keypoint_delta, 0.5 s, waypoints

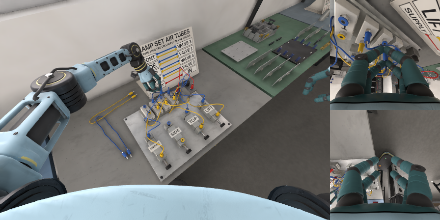R 554 368 305, -12 99 -8, 54 0 -84, 25, tips 19 -20 131, 19 21 131, -19 20 131, -19 -21 131. L -45 517 464, 45 88 -12, 30 -2 95, 0, tips 19 3 132, 19 -8 133, -19 -5 132, -19 8 132. Base. Head 2 57. Camera 655, 0 84 54, 100 0 0

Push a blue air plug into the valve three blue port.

R500500500502500496497500504i500500500r500500500 L499524495497502508497503508t500489495i500518491m500513493r500486493 B500500500
